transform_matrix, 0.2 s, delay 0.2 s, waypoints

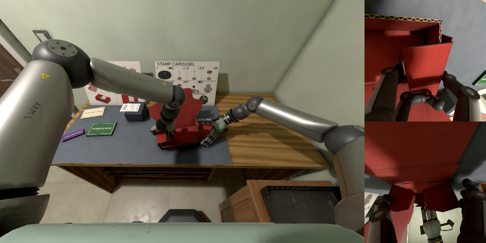R 558 -111 47, -6 78 -62, -99 -10 -4, 126, tips 0 -82 141, 23 81 143, 0 81 143, -23 81 143. L 537 111 60, 16 28 -95, -18 95 25, 55, tips 0 39 144, 23 -30 152, 0 -34 143, -23 22 97. Base. Head 0 48. Camera 134 -2 611, 67 0 -75, 0 -100 0
right matrix: 0.094 -0.994 -0.059 0.558 -0.616 -0.105 0.781 -0.111 -0.782 -0.038 -0.622 0.047; gripper: 0.126; thumb: 0.000 -0.082 0.141; index: 0.023 0.081 0.143; middle: 0.000 0.081 0.143; ring: -0.023 0.081 0.143
left matrix: -0.970 -0.179 0.164 0.537 -0.127 0.951 0.283 0.111 -0.207 0.253 -0.945 0.060; gripper: 0.055; thumb: 0.000 0.039 0.144; index: 0.023 -0.030 0.152; middle: 0.000 -0.034 0.143; ring: -0.023 0.022 0.097
base: 0.000 0.000 0.000
head: 0.000 0.838

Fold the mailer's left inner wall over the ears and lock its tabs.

right matrix: 0.092 -0.993 -0.072 0.561 -0.614 -0.113 0.781 -0.109 -0.784 -0.028 -0.621 0.045; thumb: 0.000 -0.089 0.136; index: 0.023 0.087 0.138; middle: 0.000 0.087 0.138; ring: -0.023 0.088 0.138
left matrix: -0.970 -0.179 0.163 0.538 -0.128 0.950 0.284 0.111 -0.206 0.255 -0.945 0.060; gripper: 0.056; thumb: 0.000 0.040 0.145; index: 0.023 -0.029 0.152
base: 0.000 0.000 -0.001
